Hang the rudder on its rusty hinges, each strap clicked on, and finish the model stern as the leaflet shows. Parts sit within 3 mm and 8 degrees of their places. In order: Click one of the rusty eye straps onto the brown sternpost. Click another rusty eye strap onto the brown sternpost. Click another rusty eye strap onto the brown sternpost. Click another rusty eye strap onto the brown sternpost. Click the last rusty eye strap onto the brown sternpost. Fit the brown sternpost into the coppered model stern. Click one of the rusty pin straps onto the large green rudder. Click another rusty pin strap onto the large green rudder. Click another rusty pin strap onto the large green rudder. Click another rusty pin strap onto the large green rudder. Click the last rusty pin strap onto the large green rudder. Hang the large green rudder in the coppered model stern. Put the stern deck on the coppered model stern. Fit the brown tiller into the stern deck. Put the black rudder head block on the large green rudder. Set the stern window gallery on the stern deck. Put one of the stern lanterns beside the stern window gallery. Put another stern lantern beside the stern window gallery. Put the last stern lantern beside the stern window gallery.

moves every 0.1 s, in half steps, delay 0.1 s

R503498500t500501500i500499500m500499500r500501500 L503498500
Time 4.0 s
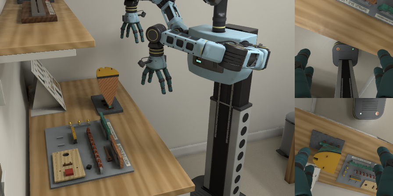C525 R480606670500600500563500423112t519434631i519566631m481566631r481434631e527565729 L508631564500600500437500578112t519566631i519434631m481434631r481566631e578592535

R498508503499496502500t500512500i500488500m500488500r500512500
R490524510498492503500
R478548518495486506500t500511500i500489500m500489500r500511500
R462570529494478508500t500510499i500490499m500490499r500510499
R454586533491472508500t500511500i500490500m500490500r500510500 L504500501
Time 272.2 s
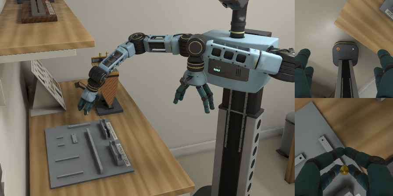C525 R417684621460591512529500596000t518494630i519507631m481514631r481488632e488613668 L541631519500600500421500562112t519566631i519434631m481434631r481566631e615591506

R468400589
R469400592
R470400593
R473402596
R479404598
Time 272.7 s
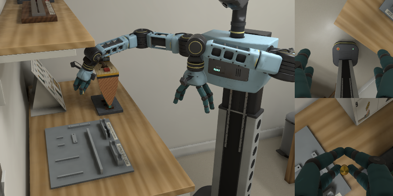C525 R410663639460591512529501596000t518494630i519507631m481514631r481488632e494608678 L541631519500600500421500562112t519566631i519434631m481434631r481566631e615591506

R486406603
R496406606
R506410609
R514414609
R521420613e528502532
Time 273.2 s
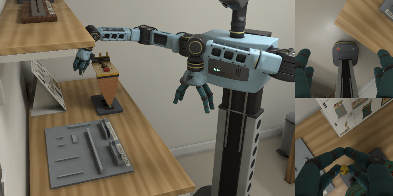C525 R408644661460591511529501596000t518494630i519507631m481514631r481488632e499606685 L541631519500600500421500562112t519566631i519434631m481434631r481566631e615591506

R526426616e528506529
R531434620
R535448621
R538462621
R536478607
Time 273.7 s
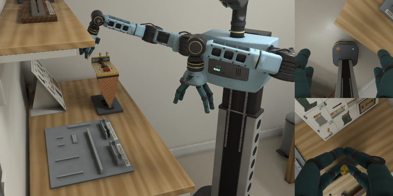C525 R414630685460591511529501596000t518494630i519507631m481514631r481488632e506607692 L541631519500600500421500562112t519566631i519434631m481434631r481566631e615591506

R530492582
R522500553
R513502525
hold
Rt500501499
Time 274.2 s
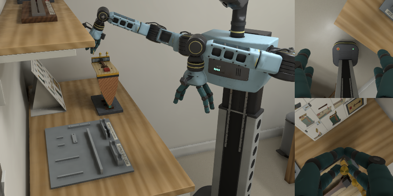C525 R419629699460591512529501596000t518494630i519507631m481514631r481488632e512606696 L541631519500600500421500562112t519566631i519434631m481434631r481566631e615591506

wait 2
R504504501501500498500i500497499
R503510500502500497500
R503514500
R503512500
R503508500
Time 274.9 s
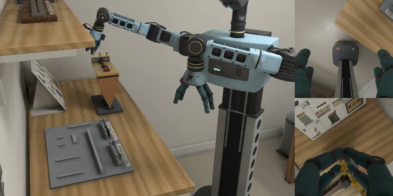C525 R419631699461591513529499596000t518494630i519507630m481514631r481488632e512606696 L541631519500600500421500562112t519566631i519434631m481434631r481566631e615591506

hold
Rt500503500
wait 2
Rt500502499
R504500501
R504508501
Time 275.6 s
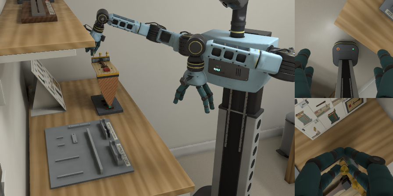C525 R419632699461591513529499596000t518494631i519507631m481514631r481488632e512607696 L541631519500600500421500562112t519566631i519434631m481434631r481566631e615591506

R504512501i500496498e499510502
R504516501
R504512501
hold
hold
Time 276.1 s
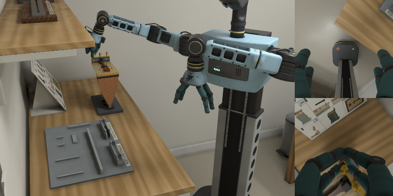C525 R419635699461591513529499596000t518494631i519507630m481514631r481488632e513608697 L541631519500600500421500562112t519566631i519434631m481434631r481566631e615591506

Ri500497499
hold
hold
Rt500501499
Rt500497499i500502499m500497498r500502498
Rt500489500i500509500m500503499r500496499
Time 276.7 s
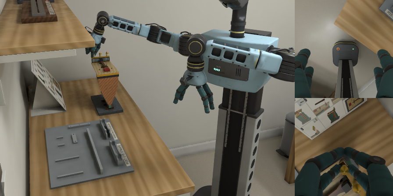C525 R419635699461591513529499596000t518494630i519507631m481514631r481488632e513608697 L541631519500600500421500562112t519566631i519434631m481434631r481566631e615591506

Rt500486501i500513501m500507500r500491500
Rt500488501i500512501m500508500r500491500
Rm500506500
Rm500503500r500497500
hold
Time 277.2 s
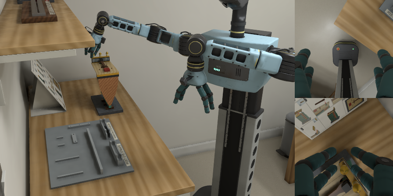C525 R419635699461591513529499596025t519479631i519521631m481521631r481479631e513608697 L541631519500600500421500562112t519566631i519434631m481434631r481566631e615591506

R503496500
R503482500
R503464502502502501500
R505446506502506504500
R509440515502514507500
R514442534503526510500
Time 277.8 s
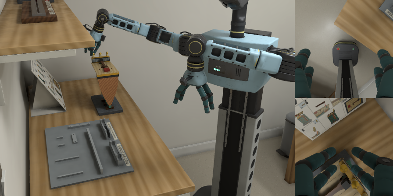C525 R419630700461591514530499595026t519479631i519521631m481521631r481479631e512607696 L541631519500600500421500562112t519566631i519434631m481434631r481566631e615591506

R519452553506536512500
R523468568509544515500
R524482577511546516500e520506513
R523496581511546516500
R521508580511546516500
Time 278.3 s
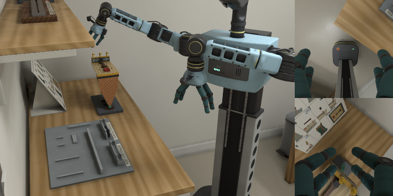C525 R421622709459587525550498587026t519479631i519521631m481521631r481479631e515606698 L541631519500600500421500562112t519566631i519434631m481434631r481566631e615591506

R521518580512546514500
R521524577513546513500
R524528577516546512500
R523530574516546512500
R522534570515544509500
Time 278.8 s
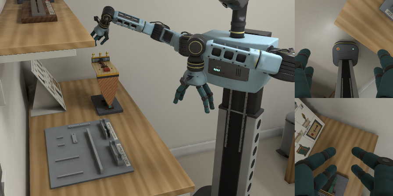C525 R426625727463580548578499563026t519479631i519521631m481521631r481479631e519606700 L541631519500600500421500562112t519566631i519434631m481434631r481566631e615591506

R518534565514540508500e494508498
R516528551512534507500
R511520534509524505500
R508512519506514502500
hold
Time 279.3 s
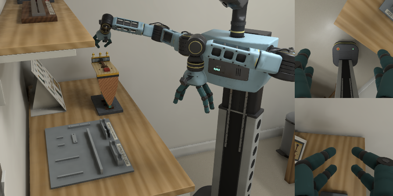C525 R429632740474572564592499539026t519479631i519521631m481521631r481479631e519607700 L541631519500600500421500562112t519566631i519434631m481434631r481566631e615591506

hold
hold
hold
hold
hold
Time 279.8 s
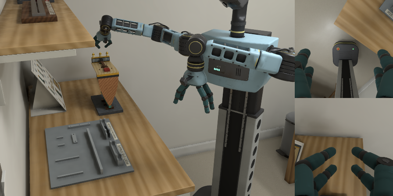C525 R430633741476571566593498537026t519479631i519521631m481521631r481479631e519607700 L541631519500600500421500562112t519566631i519434631m481434631r481566631e615591506

hold
hold
hold
hold
hold
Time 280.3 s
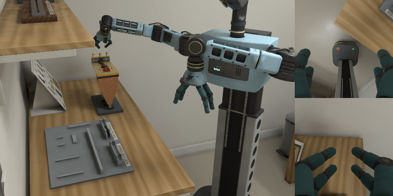C525 R430633741476572565593498537026t519479631i519521631m481521631r481479631e519607700 L541631519500600500421500562112t519566631i519434631m481434631r481566631e615591506

done
